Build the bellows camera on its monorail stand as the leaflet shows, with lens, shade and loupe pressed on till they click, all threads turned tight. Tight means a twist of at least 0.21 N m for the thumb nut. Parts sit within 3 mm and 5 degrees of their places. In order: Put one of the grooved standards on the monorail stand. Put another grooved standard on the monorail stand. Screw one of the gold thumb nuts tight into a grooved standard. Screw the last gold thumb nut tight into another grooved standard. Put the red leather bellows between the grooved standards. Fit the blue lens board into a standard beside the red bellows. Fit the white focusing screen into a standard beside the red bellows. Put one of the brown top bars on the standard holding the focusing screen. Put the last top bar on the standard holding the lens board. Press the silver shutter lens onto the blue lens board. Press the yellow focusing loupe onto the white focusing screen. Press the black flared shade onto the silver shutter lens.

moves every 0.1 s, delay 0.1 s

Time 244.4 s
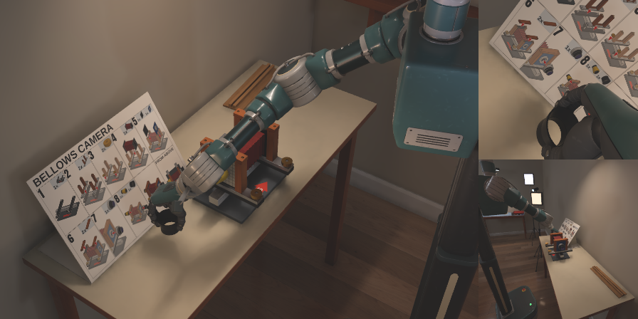C542 R457798528503600498408503539041t515518624i524573625m506574625r490542557l478541552e537722574

R511441525492516487500e497479530
R514443527491517487500e499480530
R517446532490518488500e504482532
R521452538489518488500e510486535
R525459544487519488500e517490539
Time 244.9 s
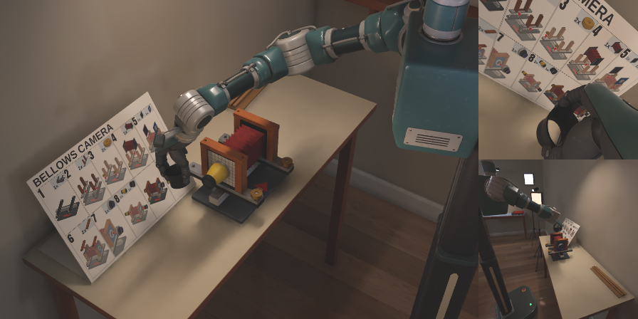C542 R463770541519596480425527560041t516518624i524573625m506574625r490542556l478542551e537712591

R529466548485520489500e525494543
R532472551484520490500e532496544
R535479553484520491500e539498543
R536484554484519492500e544499541
R537489554483519493500e548499539
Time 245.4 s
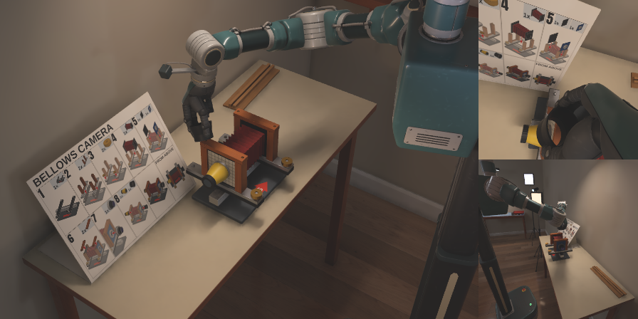C542 R479752567522582447457557570041t515518624i524573625m506574625r490542556l478542551e551709612

R537491554483519493500
R539495554483520494500
R540498553482520494500
R542504552481521495500
R543509550480523496500
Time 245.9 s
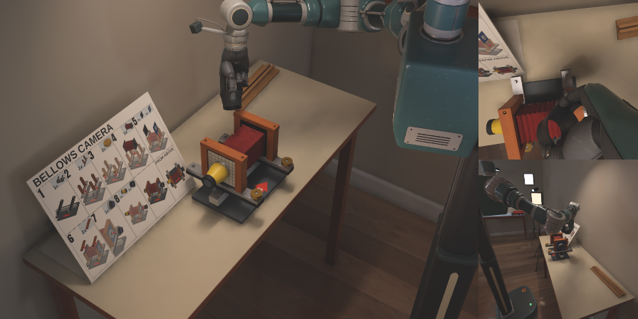C542 R497749593507560420487580558041t516518624i524573625m506574625r490542556l478542551e578708630

R544519545479524498500
R544530538477525500500
R542542528477525503500
R538552516479525505500
R534557507481524506500
